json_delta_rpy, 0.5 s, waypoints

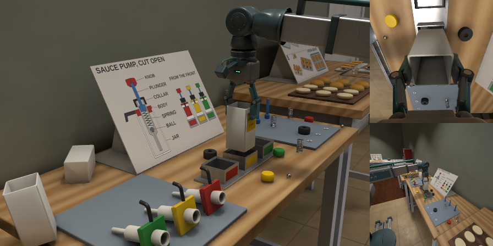R 696 52 149, 0 -1 -100, 100 -1 0, 57. Base. Camera 224 931 425, 57 -77 -29, -80 -59 -1

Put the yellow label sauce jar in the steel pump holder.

{"arm": {"position": {"x": -0.4, "y": -0.4, "z": -12.0}, "rotation": {"roll": 0.0, "pitch": -0.1, "yaw": 0.0}, "grip": 0.50}}
